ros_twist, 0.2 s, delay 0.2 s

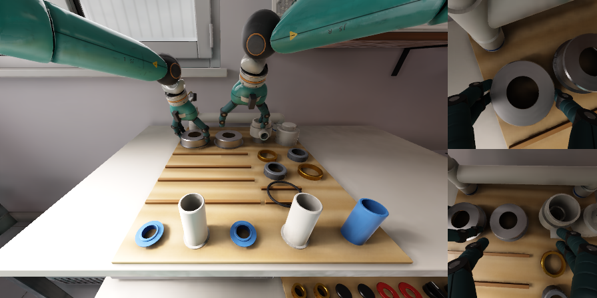R 647 -60 107, 49 4 -87, 9 -100 1, 112, tips 0 -65 146, 12 64 147, -12 64 147. L 697 109 37, 34 -14 -93, -41 -91 -1, 91, tips 0 56 146, 12 -53 147, -12 -53 147. Base. Head 0 30. Camera 198 -1 269, 87 0 -50, 0 -100 0

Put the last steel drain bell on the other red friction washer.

right_twist: {linear: {x: 0.102, y: 0.079, z: -0.030}, angular: {x: 0.00, y: 0.00, z: 0.00}}
right_gripper: {position: 0.112}
right_thumb: {thumb_x: 0.000, thumb_y: 0.000, thumb_z: 0.000}
right_index: {index_x: 0.000, index_y: 0.000, index_z: 0.000}
right_middle: {middle_x: 0.000, middle_y: 0.000, middle_z: 0.000}
left_twist: {linear: {x: -0.130, y: 0.015, z: 0.058}, angular: {x: 0.00, y: 0.00, z: 0.00}}
left_gripper: {position: 0.077}
left_thumb: {thumb_x: 0.000, thumb_y: 0.000, thumb_z: 0.000}
left_index: {index_x: 0.000, index_y: 0.000, index_z: 0.000}
left_middle: {middle_x: 0.000, middle_y: 0.000, middle_z: 0.000}
cmd_vel: {linear: {x: 0.000, y: 0.000}, angular: {z: 0.00}}
head: {pan: 0.00, tilt: 0.00}
